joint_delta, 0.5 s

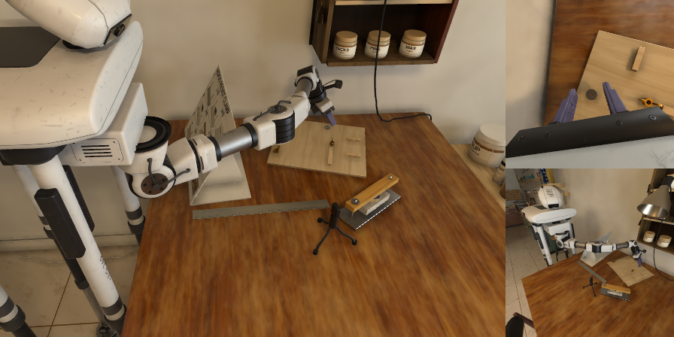R joints -22 92 -97 50 -111 70 63, 810 531 852, 49 13 -86, 27 -96 1, 48. Torso joints 584. Base. Camera 445 -659 1616, 4 76 -65, 100 -5 0

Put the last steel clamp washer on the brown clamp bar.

R501499500501498494497500 B500500500
